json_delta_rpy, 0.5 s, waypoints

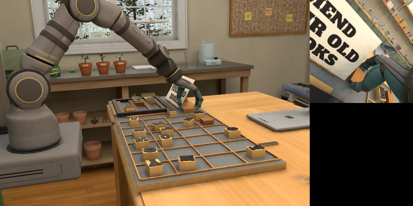R 562 152 36, -1 0 -100, 99 -15 0, 40, tips 13 13 105, 18 65 106, 3 65 106. Base. Camera 224 -803 297, 21 95 -23, 97 -23 -4

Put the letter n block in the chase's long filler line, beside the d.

{"arm": {"position": {"x": -2.0, "y": -2.5, "z": 7.1}, "rotation": {"roll": -0.1, "pitch": 0.0, "yaw": 5.9}, "grip": 0.31, "thumb": {"thumb_x": 0.6, "thumb_y": 10.4, "thumb_z": -1.0}, "index": {"index_x": 0.0, "index_y": -7.0, "index_z": -1.0}, "middle": {"middle_x": 0.0, "middle_y": -4.5, "middle_z": -1.0}}}
